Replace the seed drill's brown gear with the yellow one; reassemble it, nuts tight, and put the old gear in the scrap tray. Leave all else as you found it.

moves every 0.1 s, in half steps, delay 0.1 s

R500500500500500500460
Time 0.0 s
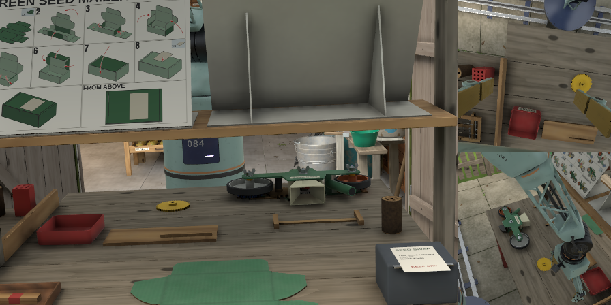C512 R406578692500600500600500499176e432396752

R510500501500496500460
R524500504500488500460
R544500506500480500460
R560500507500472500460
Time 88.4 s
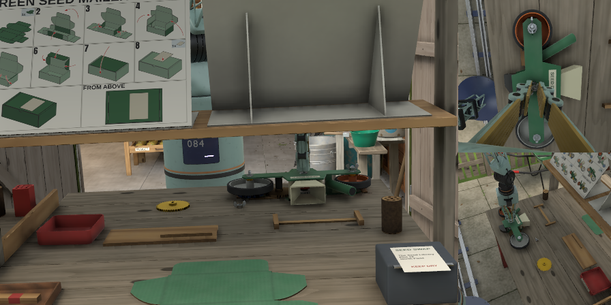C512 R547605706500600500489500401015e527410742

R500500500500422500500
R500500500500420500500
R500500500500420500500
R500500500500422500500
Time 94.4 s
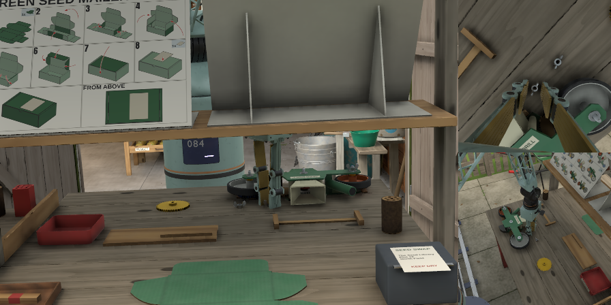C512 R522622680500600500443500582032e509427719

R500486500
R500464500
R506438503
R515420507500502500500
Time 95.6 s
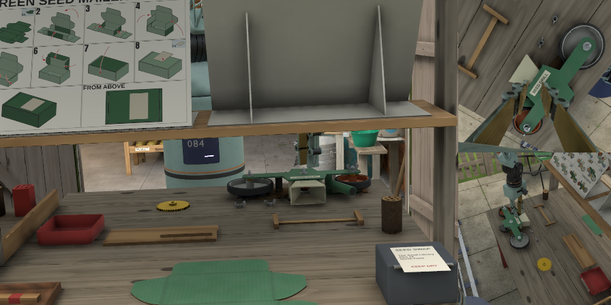C512 R552599693499600499459500591032e524410741

R601502543500516496500
R599500543502516496500
R583500535502514496500
R562502526502510496500
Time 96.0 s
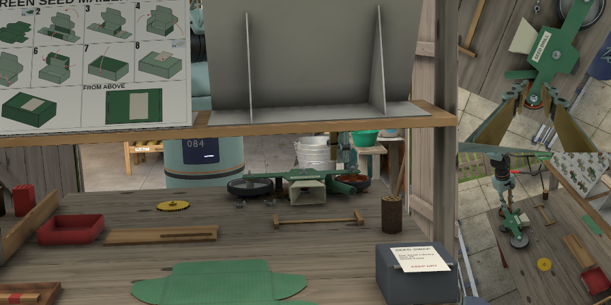C512 R574599702498600499471500596032e539411748

R537500515500506496500
R515500507
R506500505
R500500500
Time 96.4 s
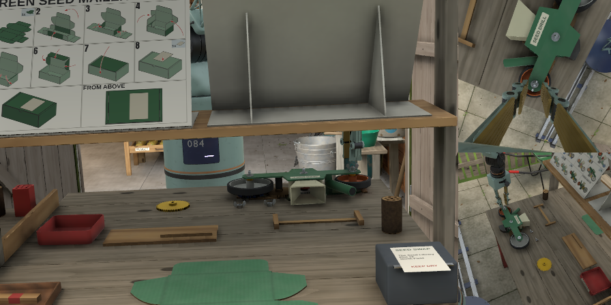C512 R581599706499600499475501597032e545412752

hold
hold
hold
R500516500
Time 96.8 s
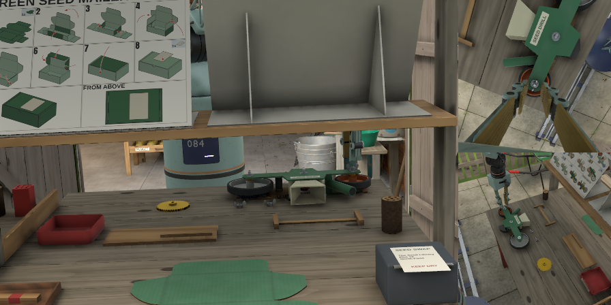C512 R581599705500600500475500597032e544412751

R502530500
R502536500
R500528500
R500514500
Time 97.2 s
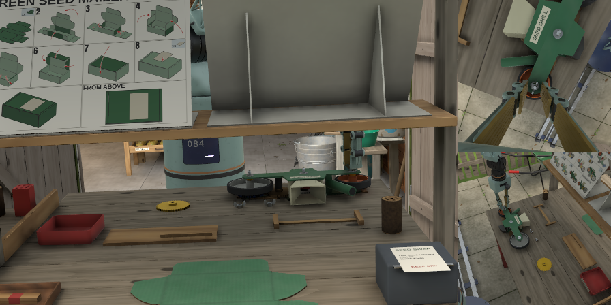C512 R581605706500600500475500597032e546416749

hold
hold
hold
R500502500502500500468
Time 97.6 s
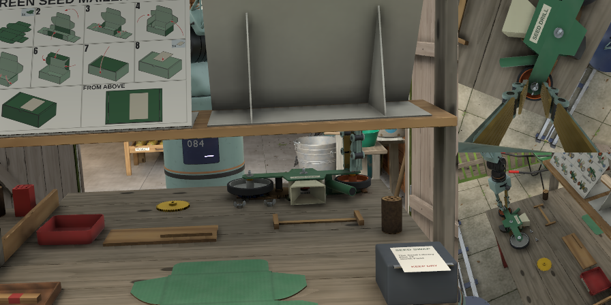C512 R581606705500600500475500597032e547417748

hold
hold
hold
hold
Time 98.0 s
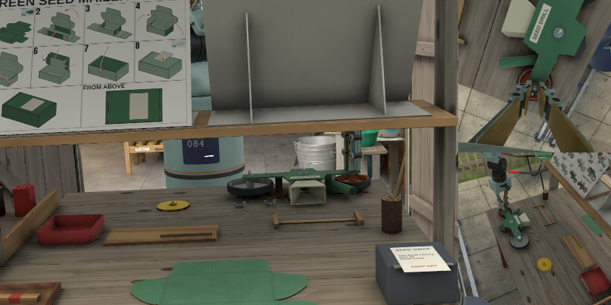C512 R581606705500600500475500597015e547417748

hold
R500498500500496500500
R500498500500468500500
R500498500500434500500
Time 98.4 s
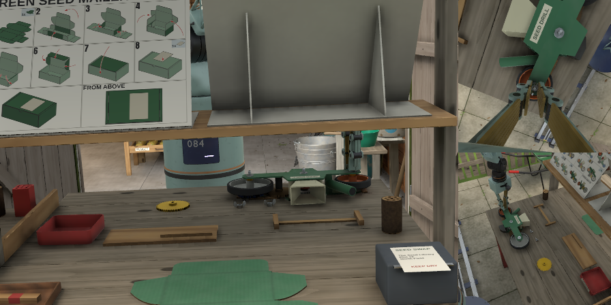C512 R581606705500600500471499596014e547417748

R500500500498420500500
R500500500498420500500
R500500500500420500500
R500500500502422500500
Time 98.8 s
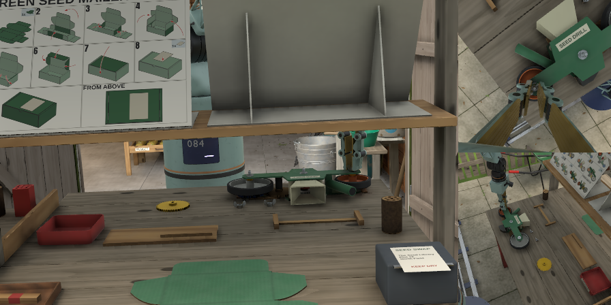C512 R581606706500600500422500563015e547417748

R500500500500422500500
R500500500498420500500
R500500500500420500500
R500500500500422500500
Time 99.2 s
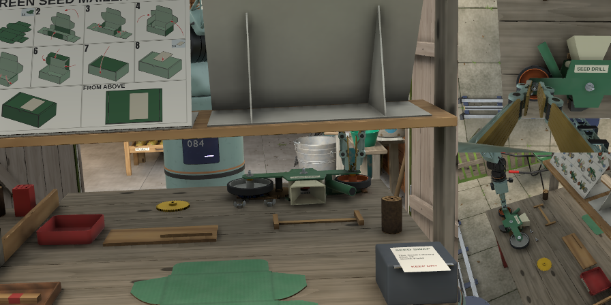C512 R581606706500600500400500507015e547417748

R500500500500422500500
R500500500500428500500
R500500498500456500500
R500500500500486500500
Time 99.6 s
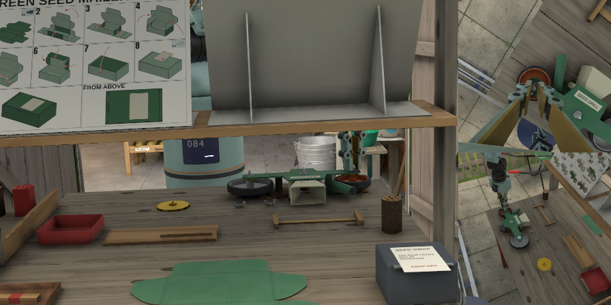C512 R581606706500600500411500454015e547417748

hold
R500500500500500500500
R500500500500500500526
R500500500500506500500
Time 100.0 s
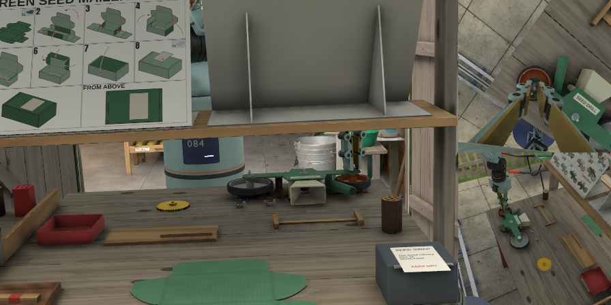C512 R581606706500600500413500451015e547417748

R500500500500514500500
R500498500500524500500
R500500498500538500500
R500500500500556500500
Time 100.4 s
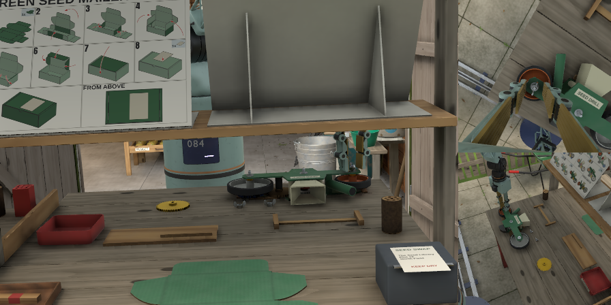C512 R581606705500600500406500465041e547417748

R500500500500570500500
R500500500500576500500
R500500500500578500500
R500500500500578500500
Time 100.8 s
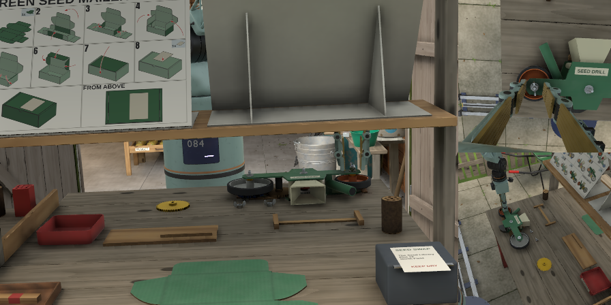C512 R581606705500600500402500518041e547417748

R500500500500578500500
R500500500500578500500
R500500500500578500500
R500500500500578500500
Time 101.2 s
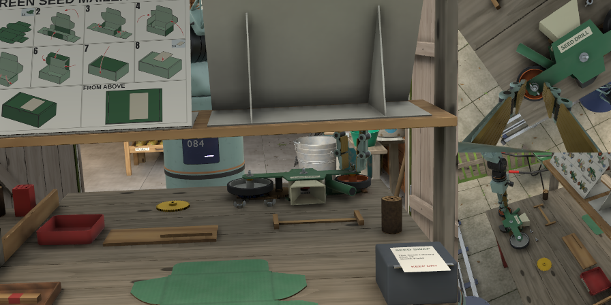C512 R581606705500600500429500571041e547417748

R500500500500578500500
R500500500500576500500
R500500500500576500500
R500500500500578500500
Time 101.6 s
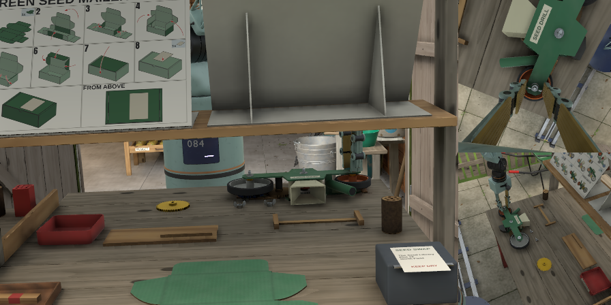C512 R581606705500600500482500598041e547417748

R500500500500578500500
R502500502500578500500
R502500502500578500500
R500500500500578500500
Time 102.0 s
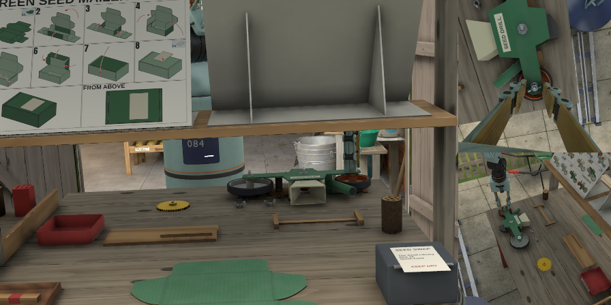C512 R581606706500600500541500591041e547417748

R498500498500578500500
R500500500500578500500
R500500500500576500500
R500500500500576500500
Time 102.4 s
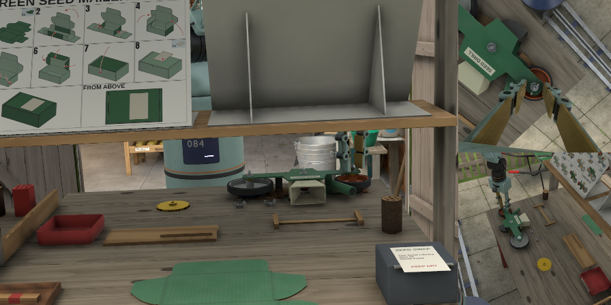C512 R581606706500600500586500551041e547417748

R500500500500578500500
R500500500500578500500
R500500500500576500500
R500500500500578500500
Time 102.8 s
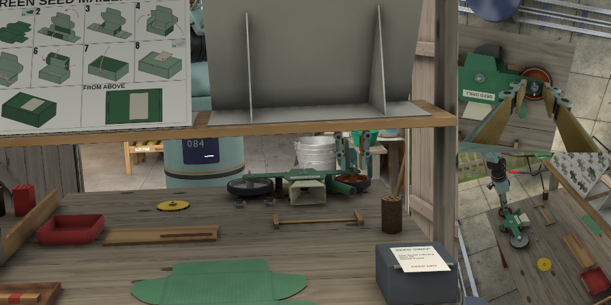C512 R581606705500600500600500494041e547417748

R500500500500578498500
R500500500500578498500
R500500500500578500500
R500500500500578500500
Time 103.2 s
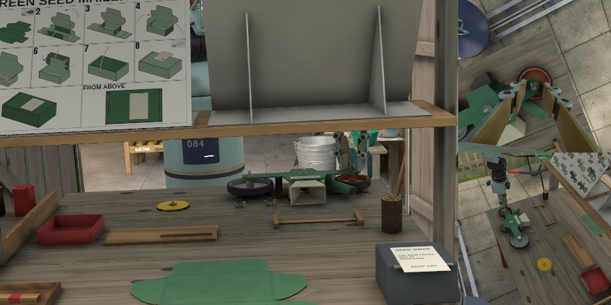C512 R581606705500600500578500438041e547417748

R500500500500578500500
R500500500502578500500
R500500500500576500500
R500500500500576500500
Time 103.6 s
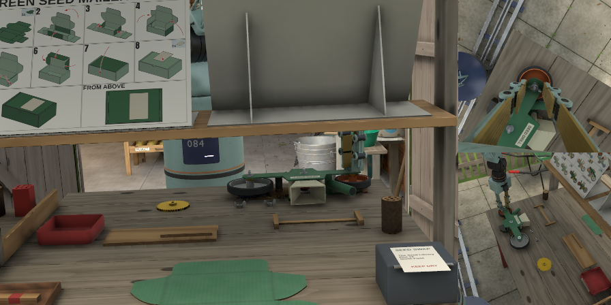C512 R581606705500600500529500404041e547417748

R500500502500578500500
R500502500500578500500
R500500500500578500500
R500500500500576500500
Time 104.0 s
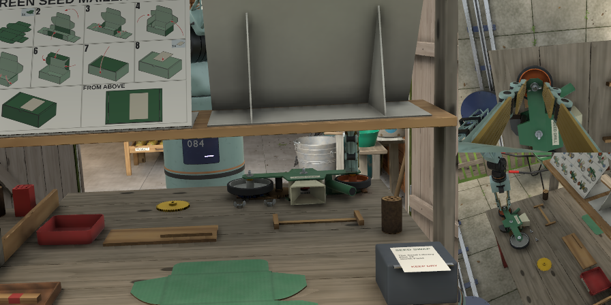C512 R581606706500600500469500405041e547417748

R500500500500566500500
R500500500500538500500
hold
hold
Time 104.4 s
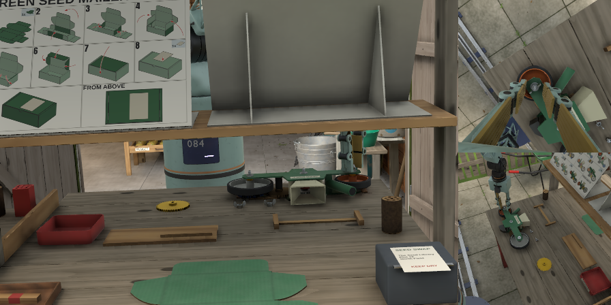C512 R581606706500600500435500424041e547417748

R500500500500498500460
hold
hold
hold
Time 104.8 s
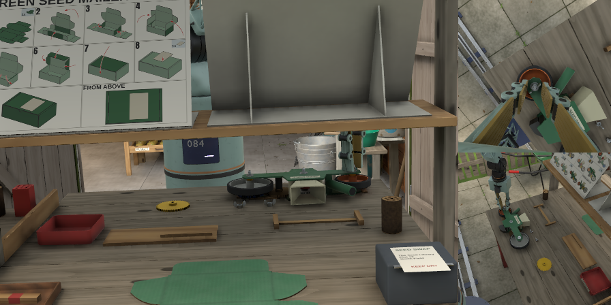C512 R581606706500600500436500424028e547417748

hold
hold
hold
R500500500500476500500
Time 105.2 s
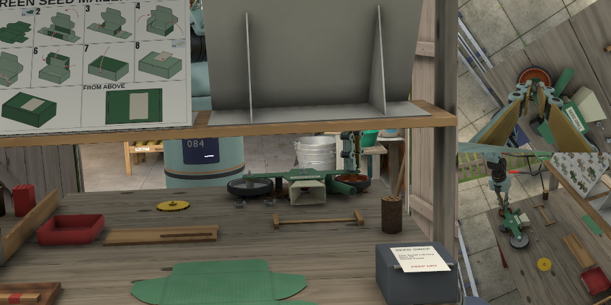C512 R581606705500600500436500424015e547417748

R500500500500442500500
R500500500500424500500
R500500500500420500500
R500500500500420500500
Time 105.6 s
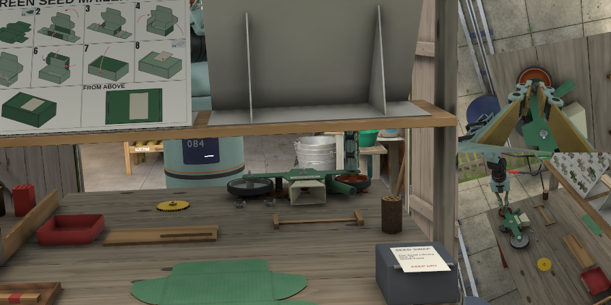C512 R581606705500600500475500403015e547417748

R500500500500420500500
R500500500500420500500
R500500500500418500500
R500500500500420500500
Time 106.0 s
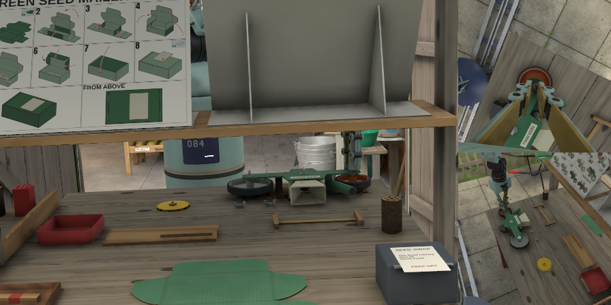C512 R581606705500600500536500407015e547417748

R500500500500420500500
R500500500500420500500
R500500500500420500500
R500500500500420500500
